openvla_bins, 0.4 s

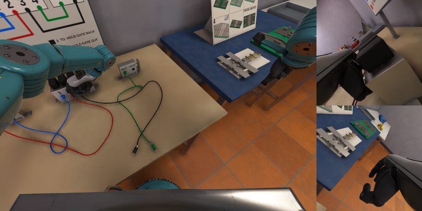R 374 -81 433, 0 56 83, 86 -43 29, 10, tips 17 29 106, 18 65 107, 6 44 74. L -363 -52 594, -31 63 71, 76 -29 58, 0, tips 16 -36 105, 19 -56 108, 7 -45 63. Base. Head -1 56. Camera 493, 0 -56 -83

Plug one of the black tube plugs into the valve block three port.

128 128 128 128 128 128 28 128 128 128 128 128 128 128 128 128 126 123 131 131 124 121 0 128 128 129 128 128 128 128 128 128 128 128 128 128 128
